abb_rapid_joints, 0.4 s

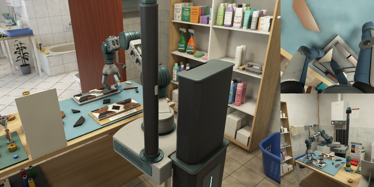R joints 41 -33 47 68 0 66 -92, 661 -181 895, -3 0 -100, 12 99 0, 31, tips 0 -24 158, 115 0 145, 0 26 157, -119 0 142. Torso joints 586. Base. Camera -563 653 1510, 68 -60 -42, -67 -74 -3
MoveAbsJ [41.4,-33.1,47.4,68.4,0.4,66.1,-91.8], vmax, fine, tool0;
g_MoveTo 31.0;
Set_thumb [0.0,-24.1,157.7];
Set_index [115.5,0.0,145.2];
Set_middle [0.0,25.9,157.3];
Set_ring [-119.5,0.0,142.3];
Set_torso [586.0];
Set_base [0.0,0.0,0.0];

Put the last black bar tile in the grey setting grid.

MoveAbsJ [43.8,-35.4,44.7,68.4,0.3,68.3,-90.8], vmax, fine, tool0;
g_MoveTo 23.3;
Set_thumb [0.0,-21.1,157.7];
Set_index [124.5,0.0,138.2];
Set_middle [0.0,21.0,157.3];
Set_ring [-124.5,0.0,138.3];
